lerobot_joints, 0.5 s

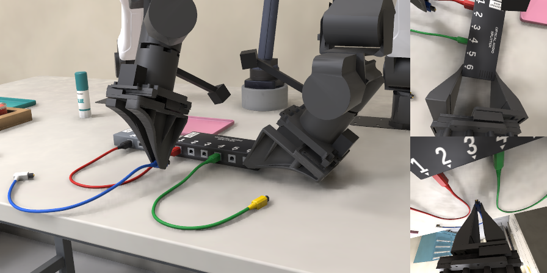R joints 41 46 62 56 107 49, 450 18 27, 40 -4 -92, 16 99 3, 9. L joints 8 18 123 38 55 94, 348 125 17, -6 -57 -82, -100 9 1, 60. Camera 991 379 256, -84 -45 -29, -46 89 -4
{"right_j1.pos": 41.2, "right_j2.pos": 45.8, "right_j3.pos": 61.9, "right_j4.pos": 55.7, "right_j5.pos": 106.9, "right_j6.pos": 48.5, "right_grip.pos": 12, "left_j1.pos": 7.9, "left_j2.pos": 17.6, "left_j3.pos": 123.0, "left_j4.pos": 37.9, "left_j5.pos": 55.3, "left_j6.pos": 93.6, "left_grip.pos": 80}

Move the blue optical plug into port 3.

{"right_j1.pos": 44.5, "right_j2.pos": 50.3, "right_j3.pos": 55.0, "right_j4.pos": 66.3, "right_j5.pos": 100.2, "right_j6.pos": 49.2, "right_grip.pos": 0, "left_j1.pos": 7.9, "left_j2.pos": 17.6, "left_j3.pos": 123.0, "left_j4.pos": 37.9, "left_j5.pos": 55.3, "left_j6.pos": 93.6, "left_grip.pos": 66}
